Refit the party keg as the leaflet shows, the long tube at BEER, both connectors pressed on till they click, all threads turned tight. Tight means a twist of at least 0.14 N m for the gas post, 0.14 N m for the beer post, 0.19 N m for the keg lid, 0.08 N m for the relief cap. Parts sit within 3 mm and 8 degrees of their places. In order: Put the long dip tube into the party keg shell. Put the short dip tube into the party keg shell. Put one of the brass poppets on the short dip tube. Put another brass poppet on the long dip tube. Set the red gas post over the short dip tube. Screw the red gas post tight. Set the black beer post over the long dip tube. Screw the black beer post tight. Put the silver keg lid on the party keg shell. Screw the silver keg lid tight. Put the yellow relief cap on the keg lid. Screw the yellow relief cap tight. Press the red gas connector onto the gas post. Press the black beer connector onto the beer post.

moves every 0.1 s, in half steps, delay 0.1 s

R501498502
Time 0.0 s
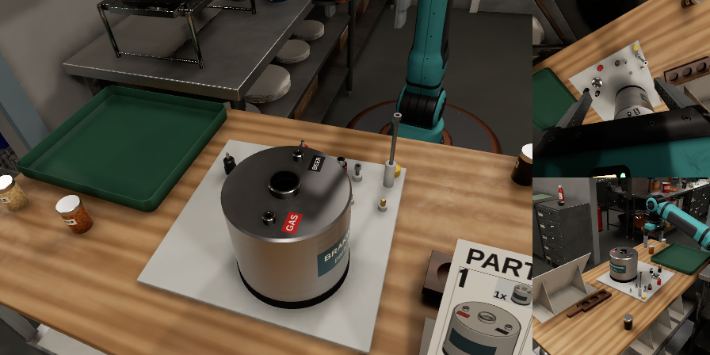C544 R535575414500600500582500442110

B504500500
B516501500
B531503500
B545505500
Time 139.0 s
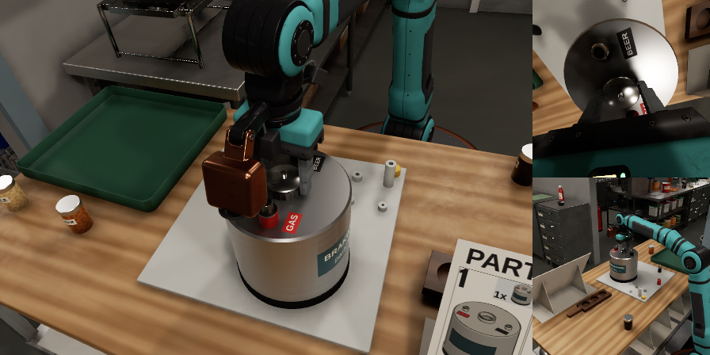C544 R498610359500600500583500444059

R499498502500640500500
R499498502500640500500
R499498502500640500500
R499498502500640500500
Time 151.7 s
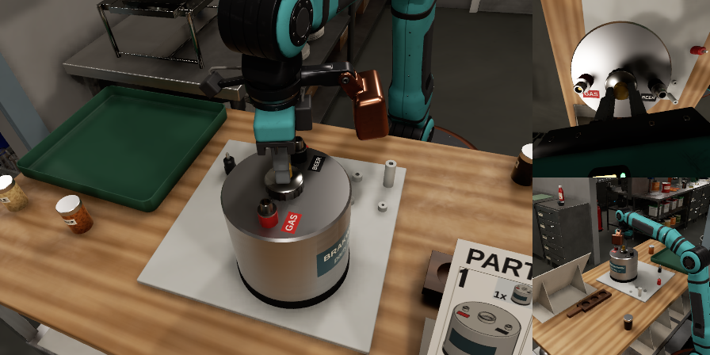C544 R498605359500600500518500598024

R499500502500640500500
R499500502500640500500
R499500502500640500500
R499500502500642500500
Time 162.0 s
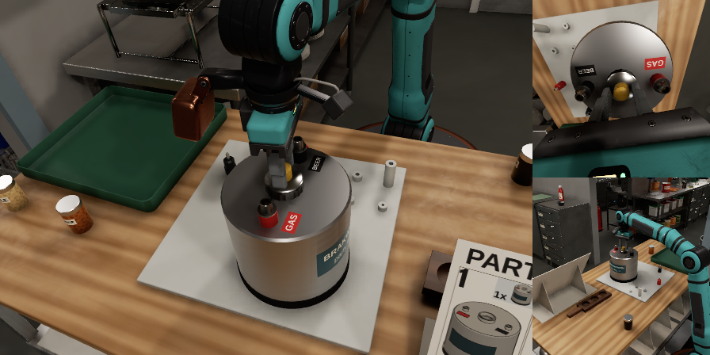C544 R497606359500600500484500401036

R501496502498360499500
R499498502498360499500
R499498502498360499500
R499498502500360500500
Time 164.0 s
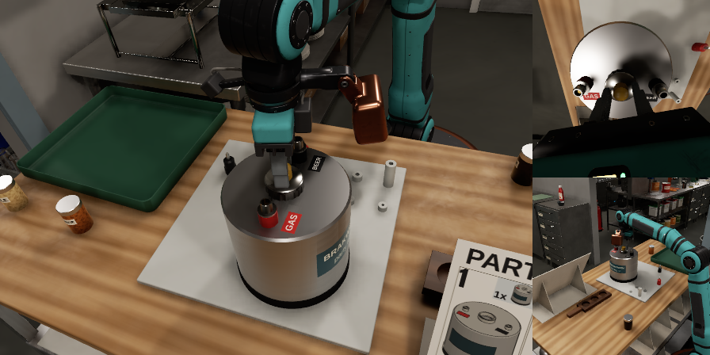C544 R497605359500600499512501599024

hold
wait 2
R501498502500530500500
R501498502500562500500
R501498502500598500500
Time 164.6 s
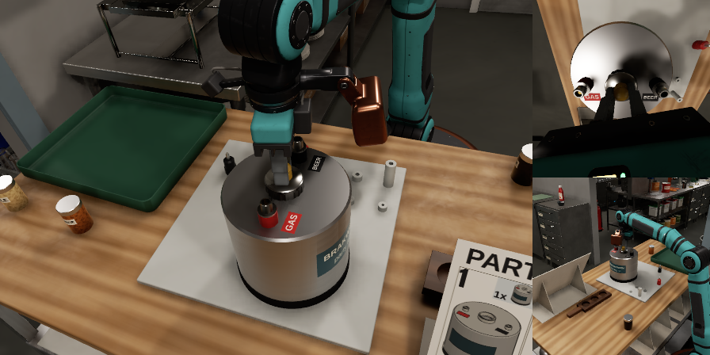C544 R497605359500600500519500598024

R501498502500620500500
R501498502500634500500
R501498502500638500500
R501498502500640500500
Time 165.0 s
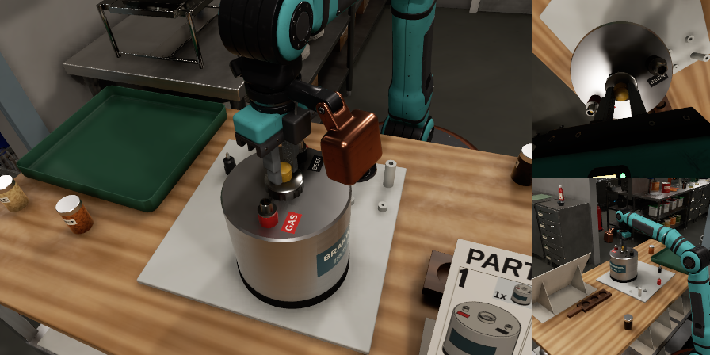C544 R497605359500600500576500565024

R501498502498640499500
R501498502498640499500
R501498502498640499500
R501498502500640500500
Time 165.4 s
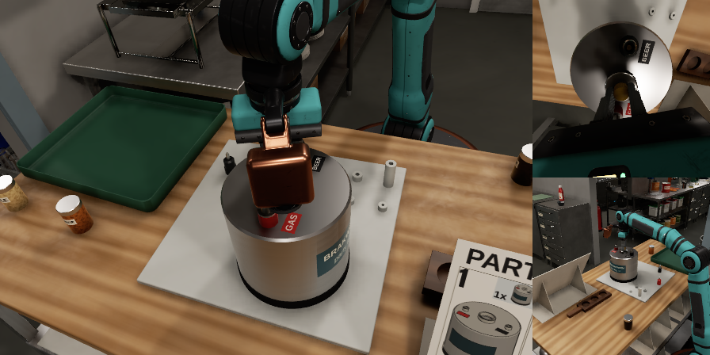C544 R497606359500600500598500480024

R501498502500640500500
R501498502500640500500
R501498502500640500500
R501498502500640500500
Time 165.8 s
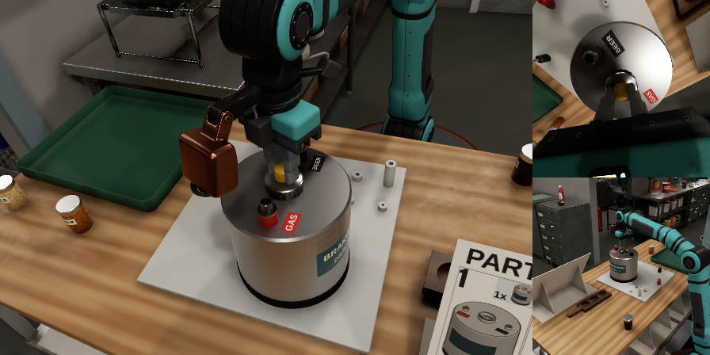C544 R497606359500600500562500422024

R501498502500640500500
R501498502500640500500
R499498502500640500500
R499498502500640500500
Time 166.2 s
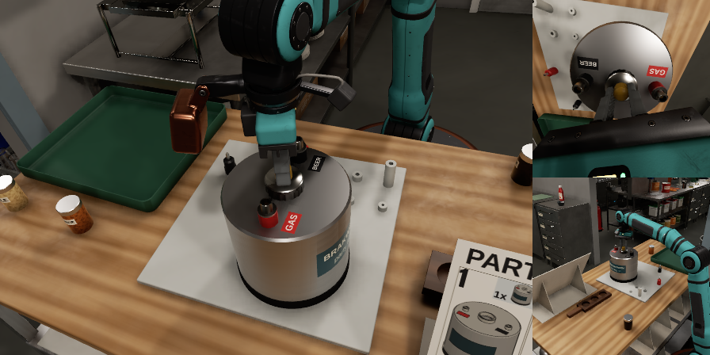C544 R498606359500600500487500401024

R499498502500640500500
R501498504500640500500
R501498504500640500500
R501498504500640500500
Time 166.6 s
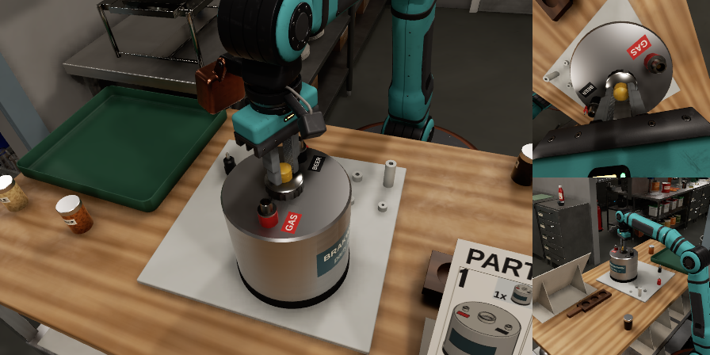C544 R497606359500600500420500441024

R501498504500636500500
R501498504500612500500
R501498504500582500512
R501498504500546500500
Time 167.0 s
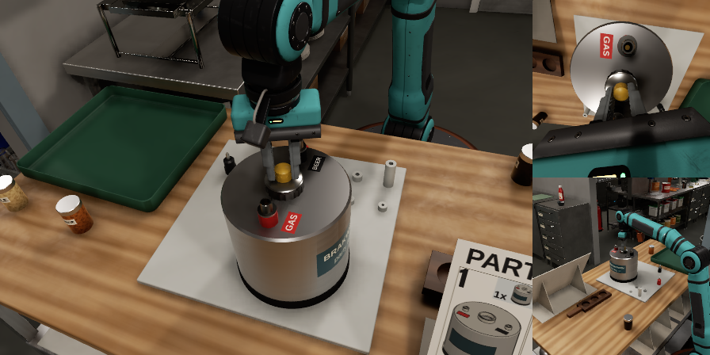C544 R497606359500600500401500514036

hold
hold
R500498500500496500500
R502496501500470500500
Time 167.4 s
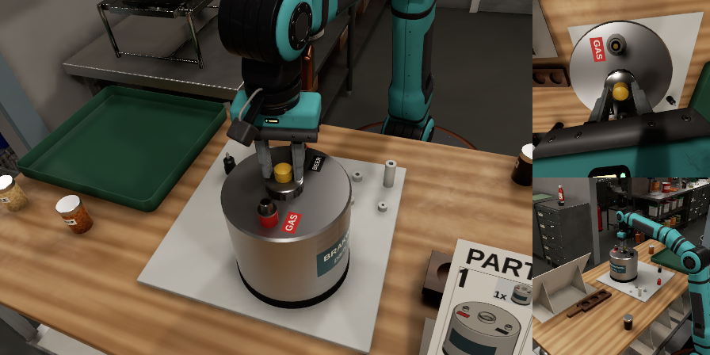C544 R497606360500600500403500523036

R502498501500440500500
R501498502500404500500
R501498502500380500500
R501498502499366502500
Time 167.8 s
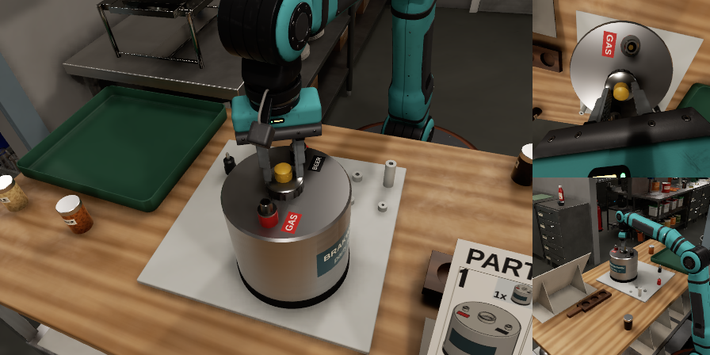C544 R497606359500600500401500488036

R501496502499362502500
R501496502499360502500
R501496502500360500500
R499498502500360500500
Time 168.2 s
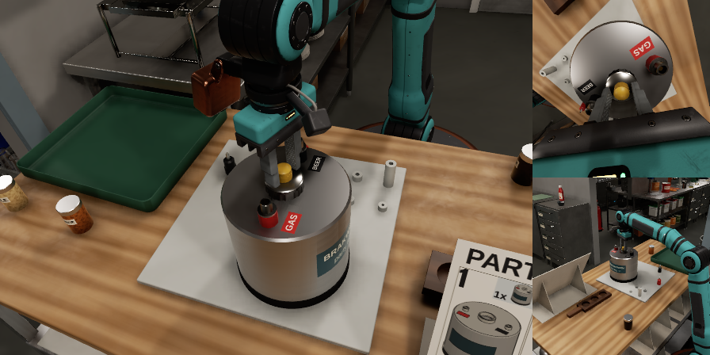C544 R497606359500600500439500421036

R499498502500360500500
R501498502499360502500
R501498502499360502500
R502498501498360499500
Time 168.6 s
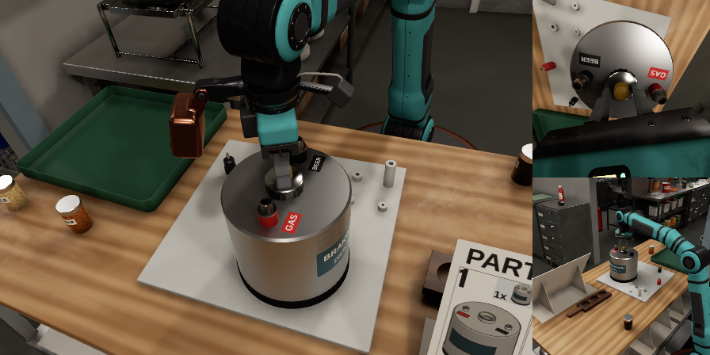C544 R497606359500600500514500401036

R502498501500360500500
R501498502500360500500
R501498502500360500500
R501496502500360500500
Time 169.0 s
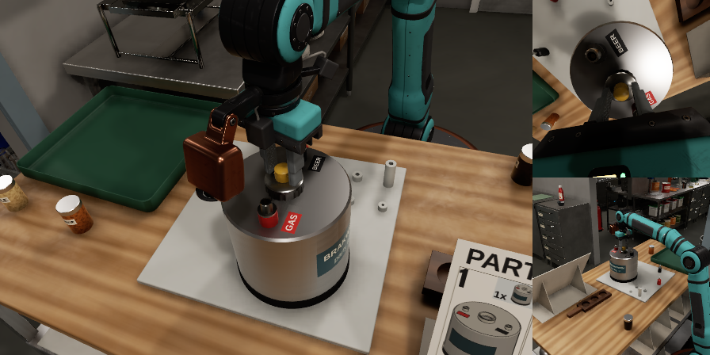C544 R498606359500600500581501442036

R499496502500360500500
R499498502500360500500
R501498502500360500500
R501498502501362498500
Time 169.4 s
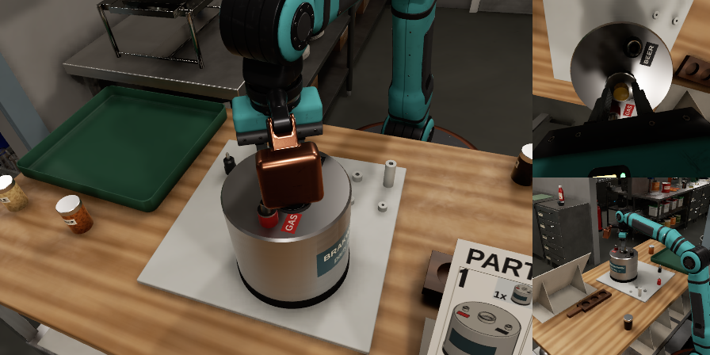C544 R497606359499600500598501518036

R501496502501362498500
R499496502501360498500
R499498502500364500500
R501498502500388500500
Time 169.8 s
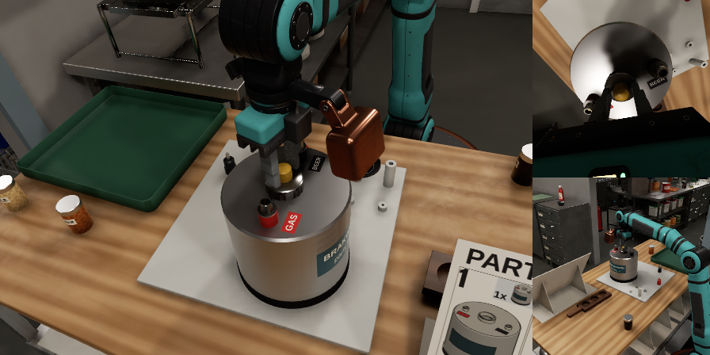C544 R497606359500600500556500583036

R501498502500418500500
R502498501500454500500
hold
hold
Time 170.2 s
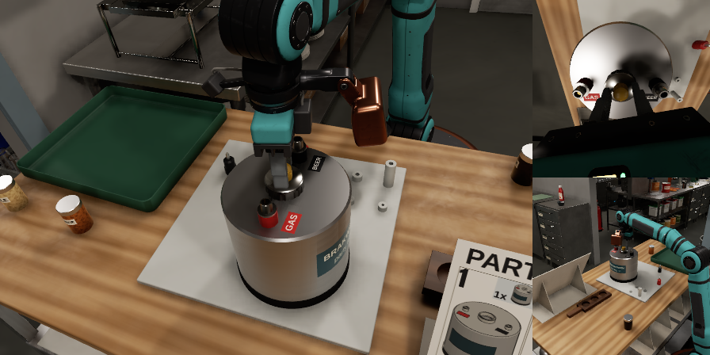C544 R497606359500600500513500599036

R501496502500500500464
R501496502500500500500
hold
hold
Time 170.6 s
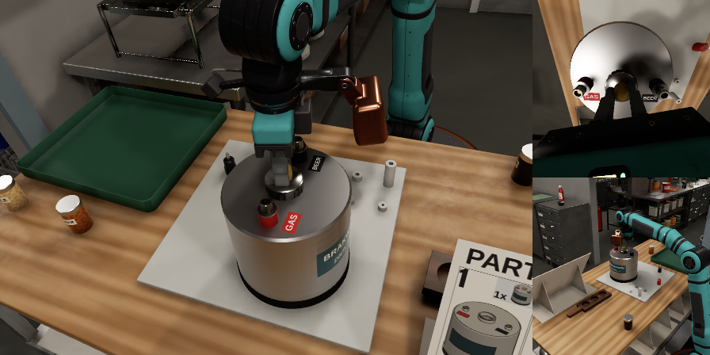C544 R497606359500600500512500599024

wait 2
R501498502500530500500
R501498502500562500500
R501498502500598500500
R501498502500618500500
R501498502500632500500
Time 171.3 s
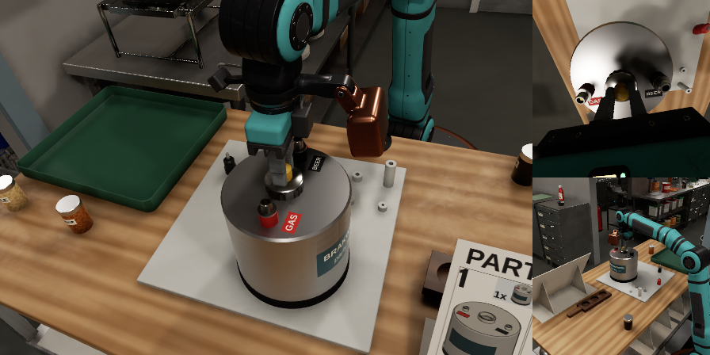C544 R497606359500600500539500592024

R501498502498638499500
R501498502498640499500
R501498502498640499500
R501498502500640500500
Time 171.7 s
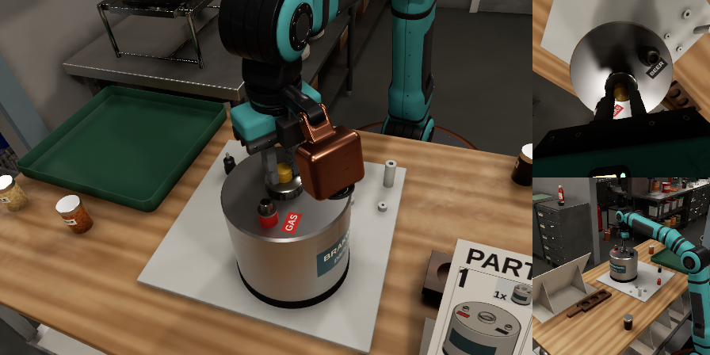C544 R497606359500600500592500539024

R501498502500640500500
R501498502500640500500
R501498502500640500500
R501498502500640500500
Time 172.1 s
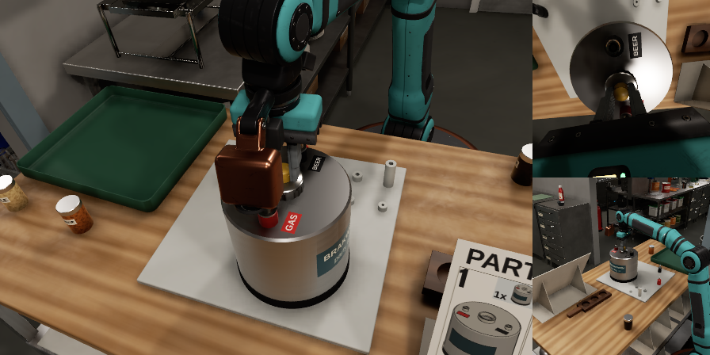C544 R497606359500600500592500461024

R501498502500640500500
R501498502500640500500
R501498502500640500500
R501498502500640500500
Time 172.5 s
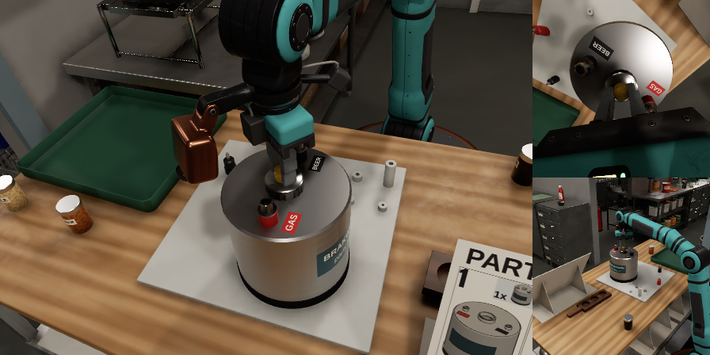C544 R497606359500600500536500407024

R501498502500640500500
R501498502500640500500
R501498502500640500500
R501498502500640500500
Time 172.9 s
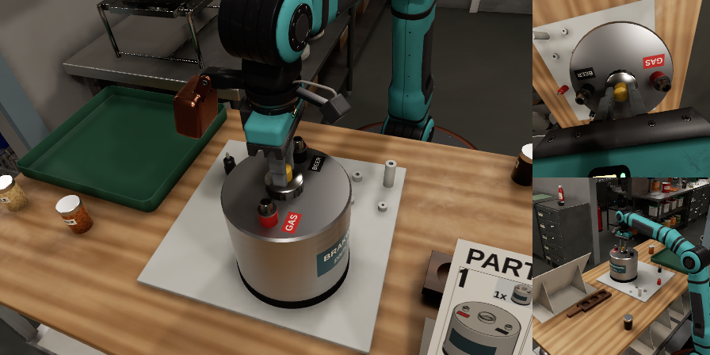C544 R497606359500600500458500409024

R501498504500640500500
R501498504500640500500
R501498502500636500500
R501498502500614500500
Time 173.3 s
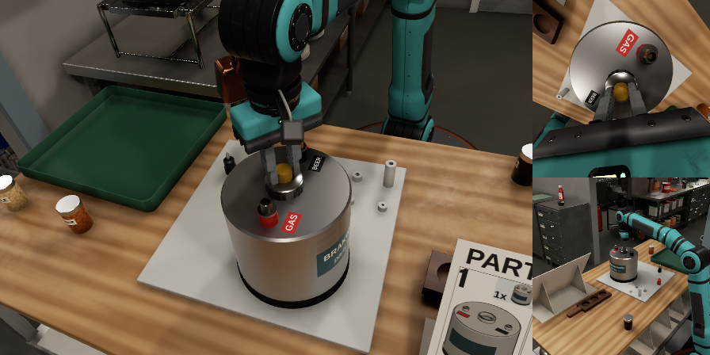C544 R497606359500600500406500466025

R502498501500584500500
R499498502500548500500
hold
hold
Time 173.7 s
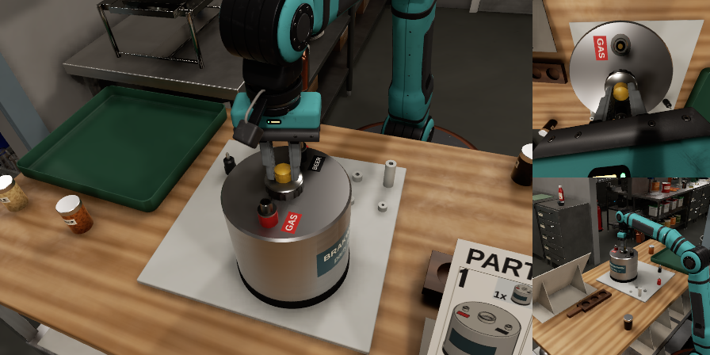C544 R497606359500600500402500518024

hold
R501498502500504500500
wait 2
R501498502500504500517
hold
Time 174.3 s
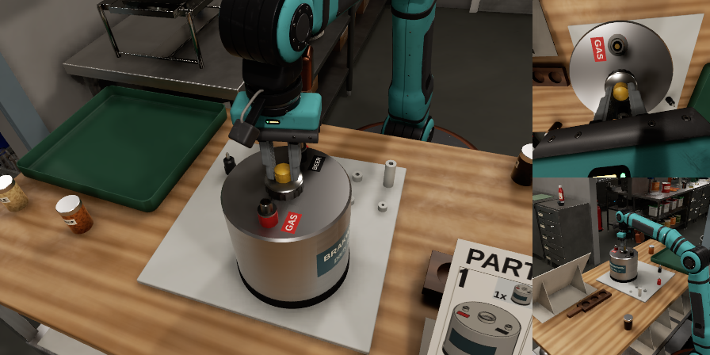C544 R497606359500600500402500522024

hold
hold
hold
hold
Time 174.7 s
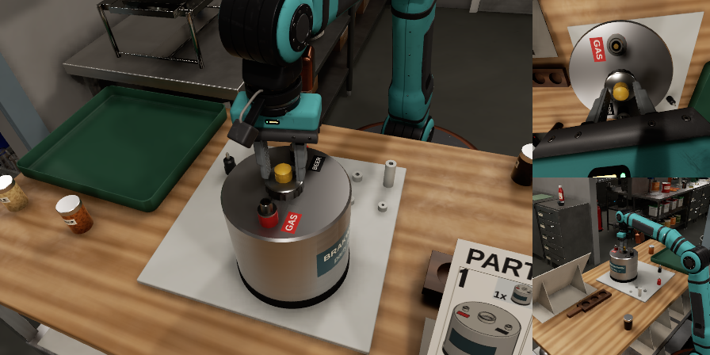C544 R497606359500600500403500523041

R499486502
R501474502
R501452504
R503438511
R505434533500502500500
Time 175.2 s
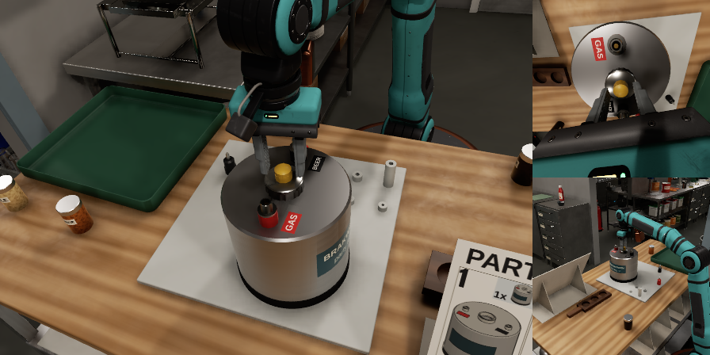C544 R497603360500600500403500523041

R510444559500504500503
R516466594500506500500
R521488621500506500500
R522510638500508500500
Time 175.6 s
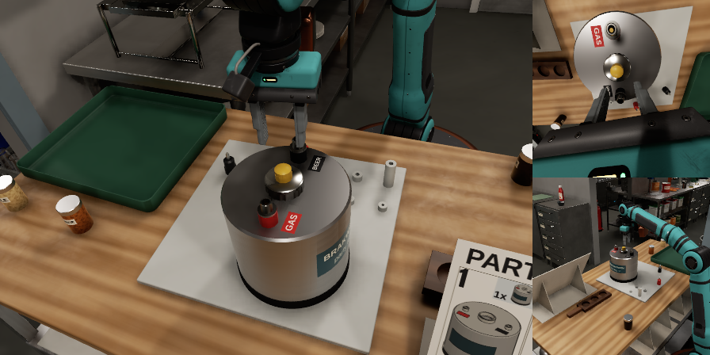C544 R498594367500600500403500525044

R521528642500508500500
R521546640500508500500
R521558635500508500500
R522570631500508500500
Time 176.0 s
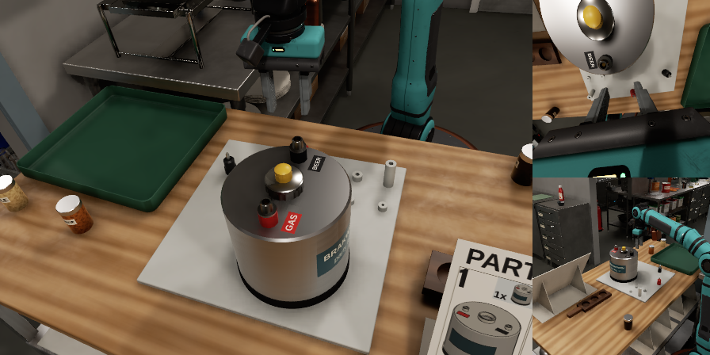C544 R502598390500600499404500529044

R520580625502508501500
R520592616502508501500
R517602605502506501500
R517612592
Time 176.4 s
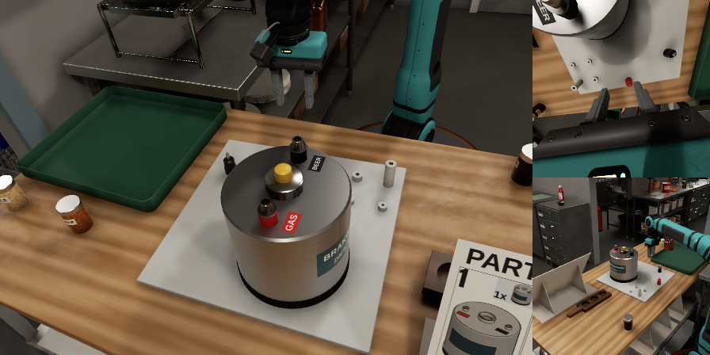C544 R505611410500600499406500533044

R513618577502504501500
R510612557
R508600538
R505576520500502500500
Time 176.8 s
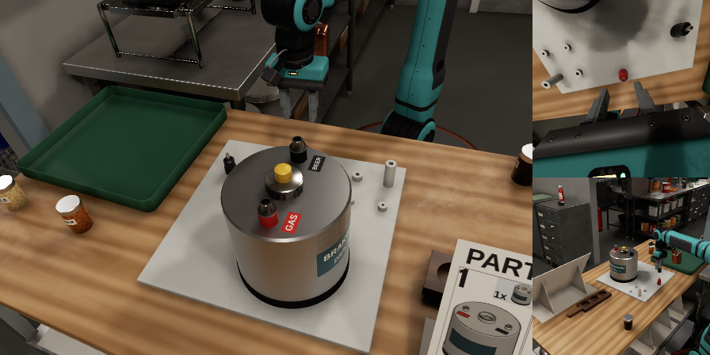C544 R507630423500600500407500536044

R503554509
R501532504
R501516502
hold
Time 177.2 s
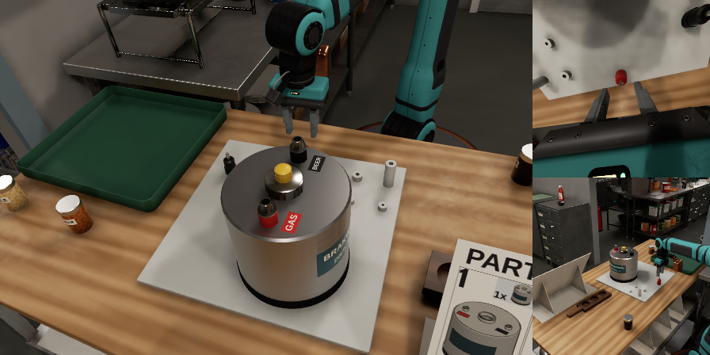C544 R507641426500600500407500536044

R502500501
hold
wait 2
R501508502
R502522501
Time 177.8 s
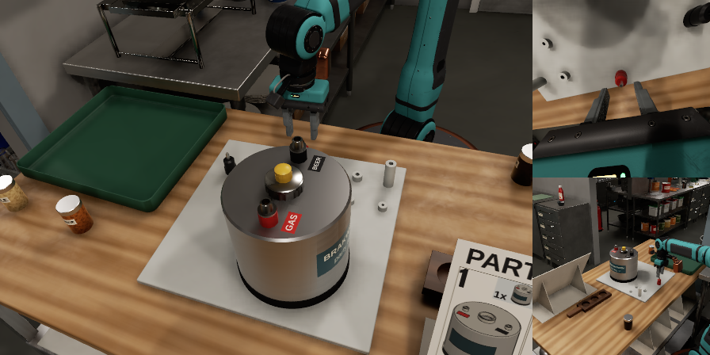C544 R507642426500600500407500536044

R502544501
R502558501
R501558502
R501546502
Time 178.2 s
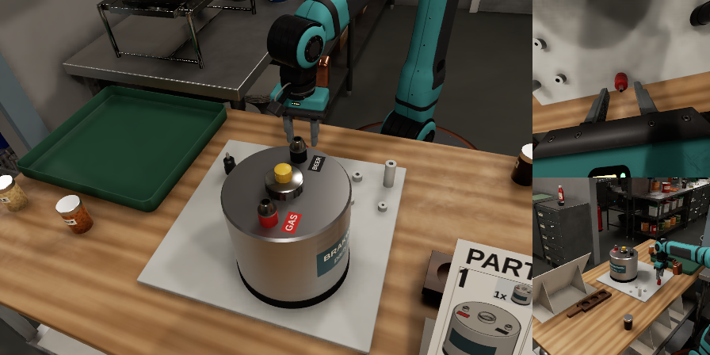C544 R507649426500600500407500536044

R501530502
R502516501
hold
hold
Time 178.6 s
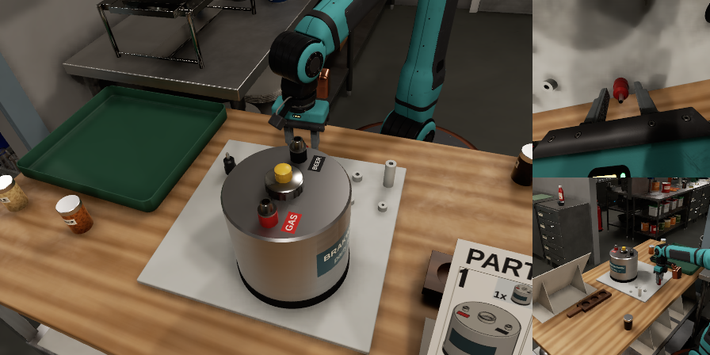C544 R507654426500600500407500536044

hold
R502498501500500500460
R502498501500500500460
R501498502500500500464
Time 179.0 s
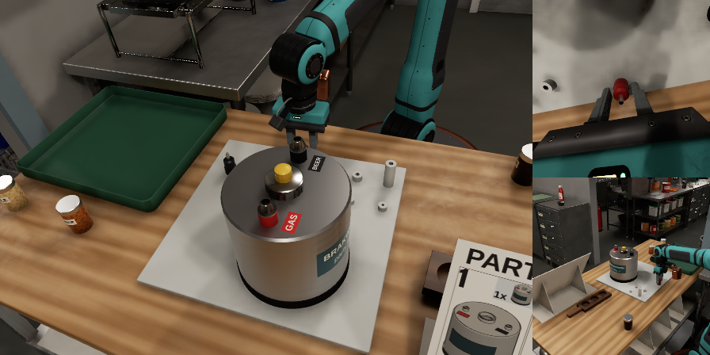C544 R507655426500600500407500536025

hold
R501498502
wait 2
R502488501
R502476501
R501450498
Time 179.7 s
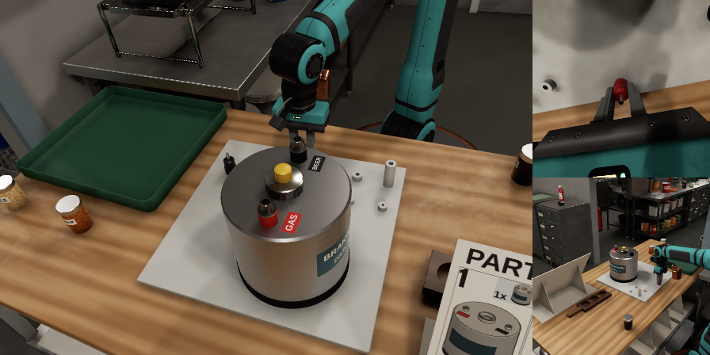C544 R507655426500600500407500536023

R501426496
R499396489499498502500
R497378480500496500500
R495366467500494500500
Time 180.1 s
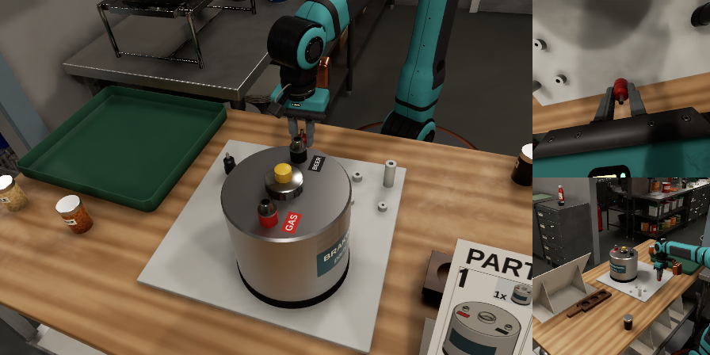C544 R507644425500600500407500536023

R492364456500492500500
R488366440500490500500
R487372430500488500500
R483382416500486500500
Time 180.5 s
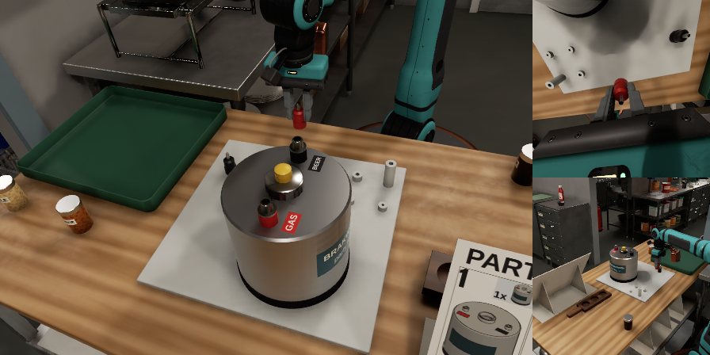C544 R506622419500600500405500532023

R482390407498486499500
R480398396498484499500
R479408387498482499500
R477418381500480500500
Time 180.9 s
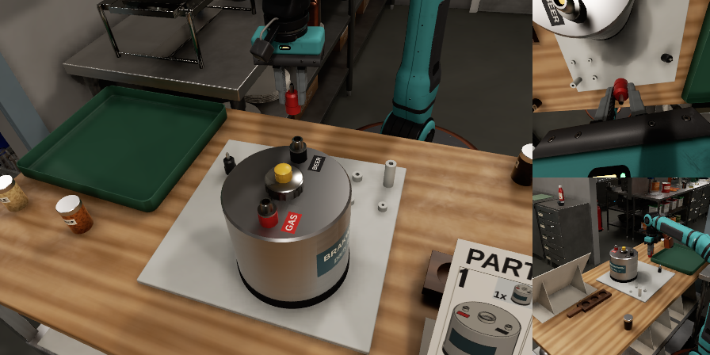C544 R503604404500600500403500525023

R477428374500480500500
R476438370500480500500
R475448365498478499500
R472462360498478499500
